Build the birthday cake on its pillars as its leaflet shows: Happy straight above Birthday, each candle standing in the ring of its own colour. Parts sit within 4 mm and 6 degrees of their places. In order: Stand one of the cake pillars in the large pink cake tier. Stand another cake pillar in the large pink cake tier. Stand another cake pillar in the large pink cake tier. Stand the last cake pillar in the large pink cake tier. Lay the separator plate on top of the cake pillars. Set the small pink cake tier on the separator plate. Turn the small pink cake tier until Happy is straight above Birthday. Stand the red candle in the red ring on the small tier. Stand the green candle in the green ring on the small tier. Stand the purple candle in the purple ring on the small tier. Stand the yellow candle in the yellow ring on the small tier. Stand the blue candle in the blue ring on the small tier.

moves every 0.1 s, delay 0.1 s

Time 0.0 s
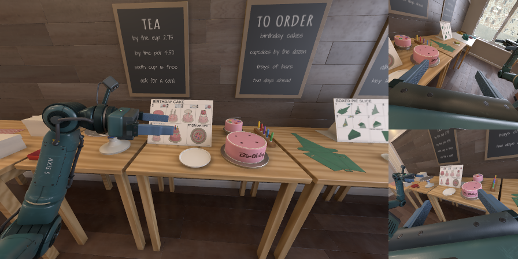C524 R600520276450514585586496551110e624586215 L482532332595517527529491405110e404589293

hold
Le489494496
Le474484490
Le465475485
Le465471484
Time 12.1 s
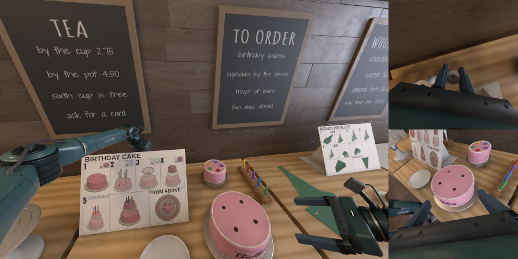C524 R572595309432557545555500583110e614600219 L433605406515588545595500468025e406548309

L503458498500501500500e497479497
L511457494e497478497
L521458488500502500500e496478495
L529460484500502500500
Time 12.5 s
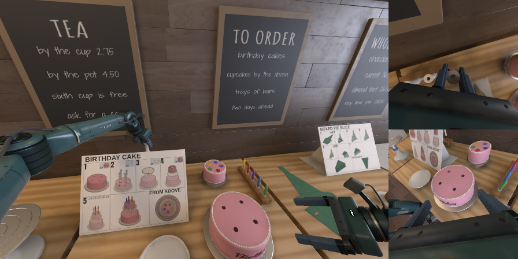C524 R572595309432557545555500583110e614600219 L436590404515588545594500467025e405542308

L533462483500502500500
L534462482500503500500
L534462481500503500500
L534462481500502500500
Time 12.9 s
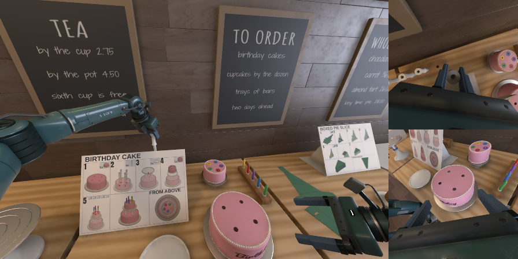C524 R572595309432557545555500583110e614600219 L452571395517588544593500463025e405532307

L535462482499502500500
L534462482499503500500
L534462482500503500500
L534463481500503500500
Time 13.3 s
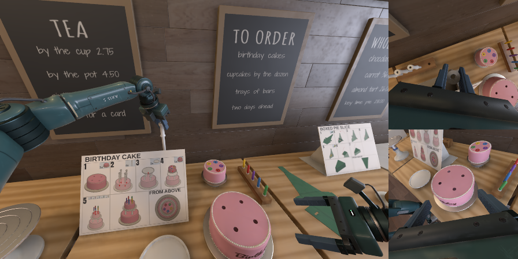C524 R572595309432557545555500583110e614600219 L465557388519588543592500460025e409526307

L536466481500503500500
L540472479500503500500
L543479477500503500500e521482501
L545489475500503500500
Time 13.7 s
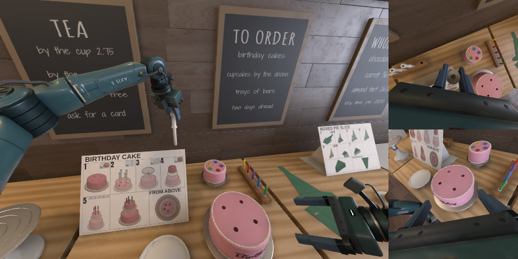C524 R572595309432557545555500583110e614600219 L483542379521588543590500456025e419516308

L546497475500503500500
L547507475500504500500
L545515476500504500500
L542523477500503500500
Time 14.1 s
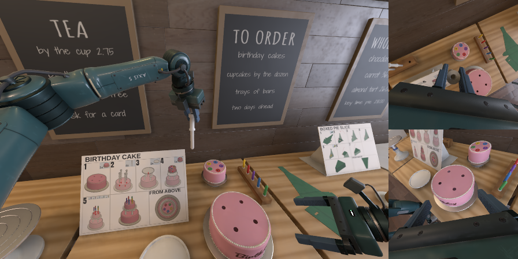C524 R572595309432557545555500583110e614600219 L501543369522588542588501452025e425514309

L540528478500503500500
L538533479500503500500
L537534479499503499500
L537534479499503499500e524506505
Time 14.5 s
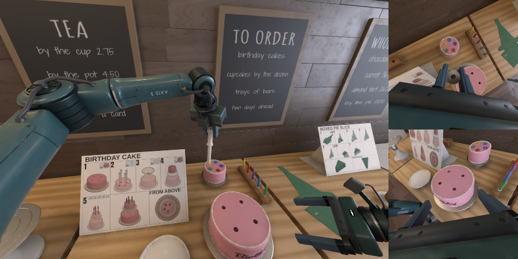C524 R572595309432557545555500583110e614600219 L518556360524588541585501448025e434516312

L537533480500503500500
L537533480501503500500
L537534479500503500500
L537533479500503500500
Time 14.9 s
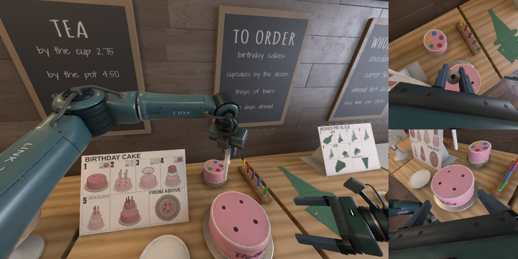C524 R572595309432557545555500583110e614600219 L536572350526588539583501444025e448521314

L535532481500503500500
L526529486
L515524492500501499500
L506513497
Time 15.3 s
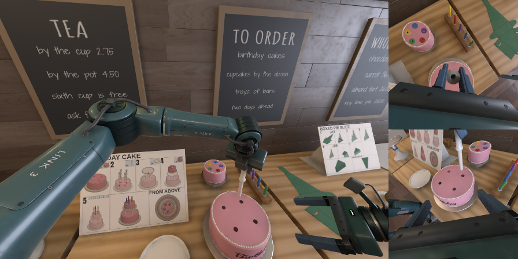C524 R572595309432557545555500583110e614600219 L547583345526588539581501442025e458525315

hold
hold
L499500500
L499501500
L502504499
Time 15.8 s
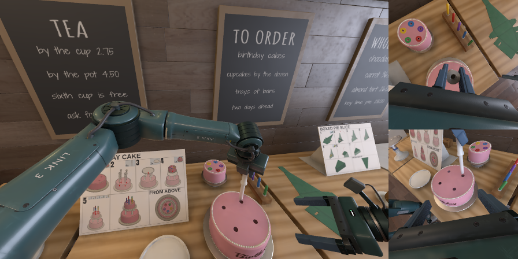C524 R572595309432557545555500583110e614600219 L548585344527588538581500442025e459527315

L504509498500500501500
L503512499
L501513499
L500515500
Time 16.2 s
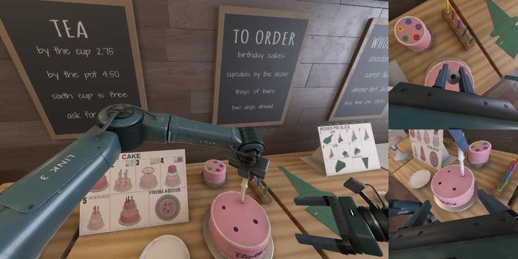C524 R572595309432557545555500583110e614600219 L549590344527588538581501442025e461529315

L500520500
L500527500
L500530499
L500528499
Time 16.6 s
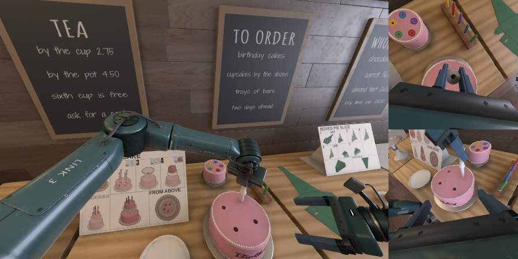C524 R572595309432557545555500583110e614600219 L549599344526588538581501442025e461532316

L500523500
L500518500
L500514500
L500507500
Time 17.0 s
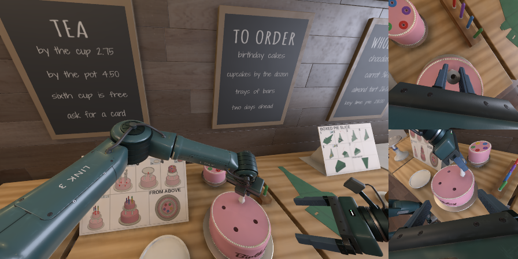C524 R572595309432557545555500583110e614600219 L549609344526588539581501442025e463539316

hold
hold
hold
L500500500500500500517
hold
